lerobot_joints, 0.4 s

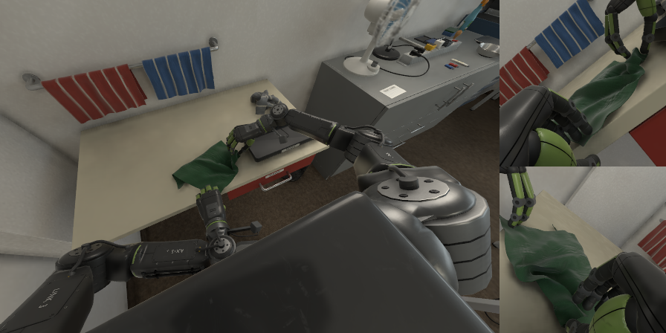R joints 42 48 -54 79 123 -57 -82, 485 -166 806, 7 42 -91, 14 90 42, 18, tips 15 30 124, 21 63 126, 4 63 126, -12 64 121, -28 67 109. L joints 43 16 -110 117 -35 -104 98, 344 -22 783, 55 -5 -83, -83 8 -56, 24, tips 15 -28 124, 21 -66 125, 3 -67 126, -13 -66 122, -28 -68 110. Torso joints 393. Base. Head -26 57. Camera 85 -32 1348, 48 -23 -84, -44 -90 0
{"right_j1.pos": 42.1, "right_j2.pos": 47.6, "right_j3.pos": -54.1, "right_j4.pos": 79.4, "right_j5.pos": 122.6, "right_j6.pos": -57.2, "right_j7.pos": -81.6, "right_grip.pos": 19, "right_thumb_x.pos": 15.3, "right_thumb_y.pos": 30.0, "right_thumb_z.pos": 124.4, "right_index_x.pos": 21.0, "right_index_y.pos": 62.8, "right_index_z.pos": 125.7, "right_middle_x.pos": 4.2, "right_middle_y.pos": 62.9, "right_middle_z.pos": 125.7, "right_ring_x.pos": -12.2, "right_ring_y.pos": 64.4, "right_ring_z.pos": 121.3, "right_little_x.pos": -27.8, "right_little_y.pos": 66.6, "right_little_z.pos": 109.4, "left_j1.pos": 42.6, "left_j2.pos": 15.7, "left_j3.pos": -109.6, "left_j4.pos": 117.1, "left_j5.pos": -34.5, "left_j6.pos": -104.4, "left_j7.pos": 97.9, "left_grip.pos": 25, "left_thumb_x.pos": 14.9, "left_thumb_y.pos": -27.9, "left_thumb_z.pos": 124.2, "left_index_x.pos": 21.2, "left_index_y.pos": -65.7, "left_index_z.pos": 125.4, "left_middle_x.pos": 3.4, "left_middle_y.pos": -67.1, "left_middle_z.pos": 126.1, "left_ring_x.pos": -12.8, "left_ring_y.pos": -66.0, "left_ring_z.pos": 121.5, "left_little_x.pos": -27.9, "left_little_y.pos": -67.7, "left_little_z.pos": 109.6, "t1.pos": 392.9, "forward.pos": 0.0, "left.pos": 0.0, "turn_left.pos": 0.0, "pan.pos": -25.8, "tilt.pos": 57.3}

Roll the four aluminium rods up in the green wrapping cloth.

{"right_j1.pos": 42.0, "right_j2.pos": 47.7, "right_j3.pos": -54.1, "right_j4.pos": 79.6, "right_j5.pos": 122.6, "right_j6.pos": -57.2, "right_j7.pos": -81.5, "right_grip.pos": 4, "right_thumb_x.pos": 15.3, "right_thumb_y.pos": 35.3, "right_thumb_z.pos": 124.4, "right_index_x.pos": 21.0, "right_index_y.pos": 54.0, "right_index_z.pos": 125.7, "right_middle_x.pos": 4.2, "right_middle_y.pos": 54.0, "right_middle_z.pos": 125.7, "right_ring_x.pos": -12.2, "right_ring_y.pos": 58.5, "right_ring_z.pos": 121.3, "right_little_x.pos": -27.6, "right_little_y.pos": 58.1, "right_little_z.pos": 109.4, "left_j1.pos": 42.8, "left_j2.pos": 17.2, "left_j3.pos": -101.5, "left_j4.pos": 120.8, "left_j5.pos": -22.7, "left_j6.pos": -101.8, "left_j7.pos": 92.7, "left_grip.pos": 12, "left_thumb_x.pos": 14.9, "left_thumb_y.pos": -31.9, "left_thumb_z.pos": 124.3, "left_index_x.pos": 21.2, "left_index_y.pos": -58.7, "left_index_z.pos": 125.5, "left_middle_x.pos": 3.7, "left_middle_y.pos": -58.7, "left_middle_z.pos": 125.1, "left_ring_x.pos": -12.7, "left_ring_y.pos": -58.6, "left_ring_z.pos": 121.5, "left_little_x.pos": -27.9, "left_little_y.pos": -59.1, "left_little_z.pos": 109.6, "t1.pos": 392.5, "forward.pos": -0.1, "left.pos": 0.0, "turn_left.pos": 0.0, "pan.pos": -25.8, "tilt.pos": 57.3}
